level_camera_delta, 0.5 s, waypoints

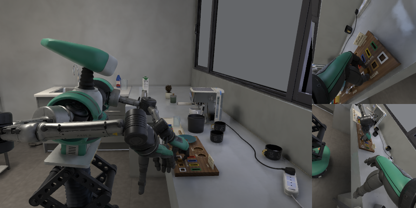R -9 354 511, 0 100 0, 45 0 89, 96, tips 15 -12 123, 21 106 124, 4 106 125, -13 107 122, -28 104 102. L 123 508 894, 0 94 34, -100 1 -5, 11, tips 15 -29 124, 16 -65 125, 7 -44 65, -10 -42 57, -22 -42 52. Base. Camera 1395, 0 25 97, 100 -1 0

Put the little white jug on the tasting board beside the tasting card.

Rt500500500i500500500r500500500 L500492500500500500501t501501500i499500500m500502507r500501506l500501505 B500500500
